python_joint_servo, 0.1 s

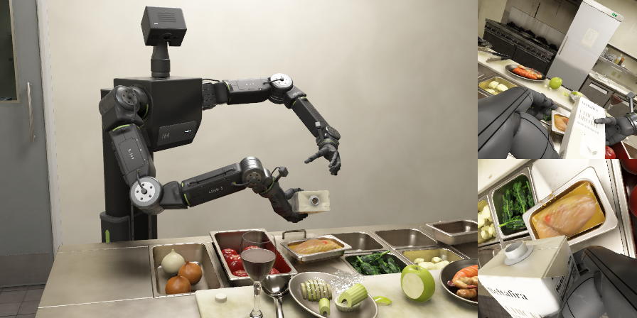R joints 34 17 -34 90 52 -65 132, 595 1 133, 31 94 -13, 25 -21 -94, 55, tips 11 5 104, 18 73 105, 3 73 106, -11 74 102, -24 66 91. L joints 104 54 -139 83 -153 -44 -47, 556 204 209, -24 -90 -37, -97 26 0, 81, tips 12 11 103, 17 -89 104, 3 -90 105, -11 -90 102, -24 -88 86. Torso joints 842. Camera 1177 -1268 572, -52 82 -22, 84 54 2
right.servo_j([0.601, 0.304, -0.586, 1.578, 0.907, -1.139, 2.303])
right.gripper.move(0.055)
right.move_thumb(0.011, 0.005, 0.104)
right.move_index(0.018, 0.073, 0.105)
right.move_middle(0.003, 0.073, 0.106)
right.move_ring(-0.011, 0.074, 0.102)
right.move_little(-0.024, 0.066, 0.091)
left.servo_j([1.820, 0.943, -2.425, 1.447, -2.666, -0.772, -0.820])
left.gripper.move(0.081)
left.move_thumb(0.012, 0.011, 0.103)
left.move_index(0.017, -0.089, 0.104)
left.move_middle(0.003, -0.090, 0.105)
left.move_ring(-0.011, -0.090, 0.102)
left.move_little(-0.024, -0.088, 0.086)
torso.move(0.842)

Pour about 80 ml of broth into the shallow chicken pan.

right.servo_j([0.601, 0.304, -0.584, 1.579, 0.911, -1.139, 2.303])
right.gripper.move(0.039)
right.move_thumb(0.014, 0.038, 0.098)
right.move_index(0.018, 0.057, 0.104)
right.move_middle(0.004, 0.056, 0.103)
right.move_ring(-0.010, 0.071, 0.102)
right.move_little(-0.023, 0.064, 0.092)
left.servo_j([1.820, 0.944, -2.425, 1.448, -2.667, -0.772, -0.820])
left.move_thumb(0.013, 0.011, 0.103)
left.move_middle(0.003, -0.089, 0.106)
left.move_little(-0.024, -0.087, 0.086)
